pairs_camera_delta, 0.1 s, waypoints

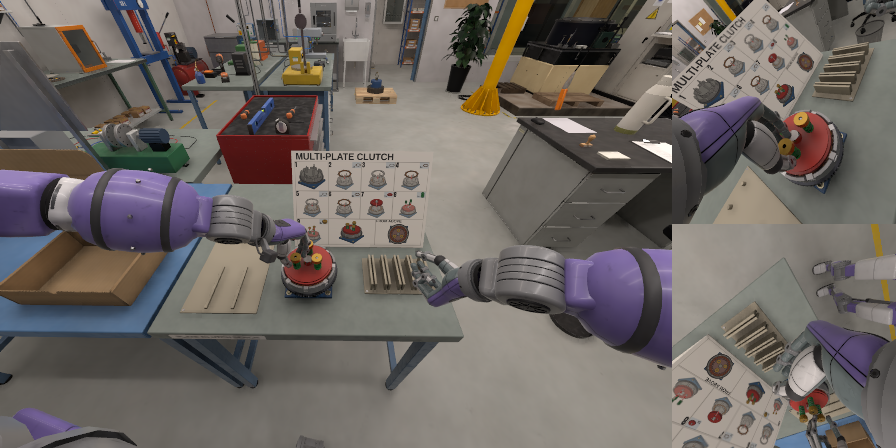R 185 91 500, -38 -38 85, -3 92 40, 14, tips 14 23 124, 24 50 125, 7 52 125, -10 43 56. L -103 83 561, -1 72 69, -60 55 -58, 28, tips 15 -25 125, 24 -68 126, 6 -68 125, -10 -40 66. Base. Head 14 45. Camera 1437, 0 -71 -70

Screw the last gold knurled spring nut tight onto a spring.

R: position x=+0 y=+0 z=+0 rotation rx=+0.2 ry=+0.1 rz=-0.7 grip=+1 thumb thumb_x=+0 thumb_y=+0 thumb_z=+0 index index_x=+0 index_y=+0 index_z=+1 middle middle_x=+0 middle_y=+0 middle_z=+0 ring ring_x=+0 ring_y=-1 ring_z=+1 | L: position x=+1 y=-1 z=+0 rotation rx=+0.5 ry=-18.7 rz=-18.4 grip=-1 thumb thumb_x=+0 thumb_y=+0 thumb_z=+0 index index_x=+0 index_y=+0 index_z=+0 middle middle_x=+0 middle_y=+1 middle_z=+1 ring ring_x=+0 ring_y=+0 ring_z=+0 | base forward=+0 left=+0 turn_left=+0.0 | head pan=+0.1 tilt=-0.6
